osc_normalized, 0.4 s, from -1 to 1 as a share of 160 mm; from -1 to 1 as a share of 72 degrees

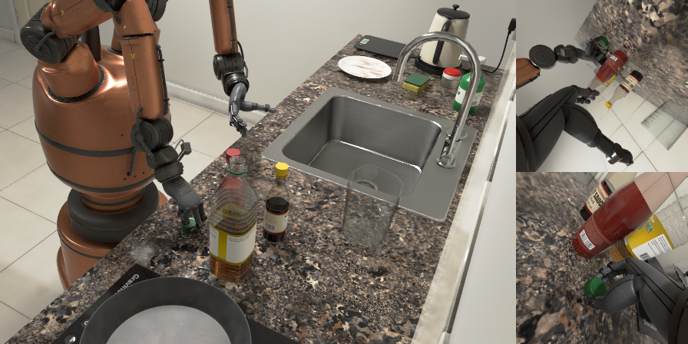R 528 -309 16, 0 0 -100, 96 -26 0, 29, tips 13 19 104, 21 60 105, 5 60 105, -8 34 50. L 558 -58 167, 98 -13 -16, 15 98 10, 81, tips 13 20 98, 18 -98 100, 3 -99 100, -10 -99 97. Camera 1019 -1023 780, -35 74 -58, 88 47 7

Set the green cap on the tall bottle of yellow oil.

[0.031, -0.010, 0.408, 0.000, 0.001, 0.056, 0.65, 0.000, 0.000, 0.000, 0.000, 0.000, 0.000, 0.000, 0.000, 0.000, 0.000, 0.003, -0.009, 0.002, -0.001, -0.002, 0.000, 0.000, 0.000, -1.00, 0.000, 0.000, 0.000, 0.000, 0.000, 0.000, 0.000, 0.000, 0.000, 0.000, 0.000, 0.000]
